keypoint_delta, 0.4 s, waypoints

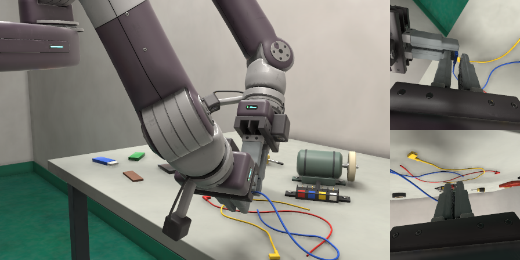R 64 217 596, 37 63 68, -89 2 46, 8. L 83 198 614, -20 83 -53, 38 56 73, 17. Camera 1089, 0 18 98, 100 0 0

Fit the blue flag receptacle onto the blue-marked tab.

R500500500493500504507500497 L499503498500500500500500500
